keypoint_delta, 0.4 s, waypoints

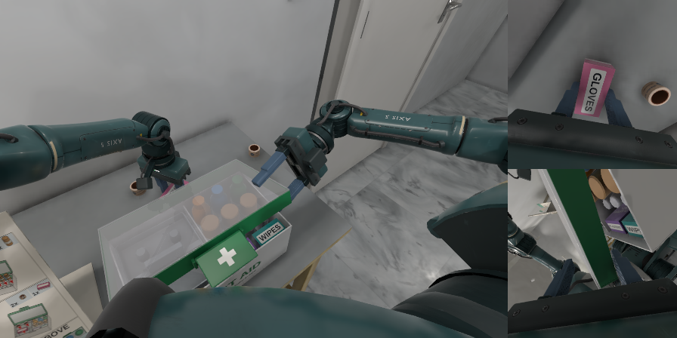R 29 360 275, -67 29 -69, 52 84 -15, 62. L -215 520 403, -2 100 0, -93 -2 36, 42. Base. Head -22 47. Camera 554, 0 73 68, 100 0 0

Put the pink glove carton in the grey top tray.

R498491510499495505497483492 L488445490505501501493500497 B500500500 E501500
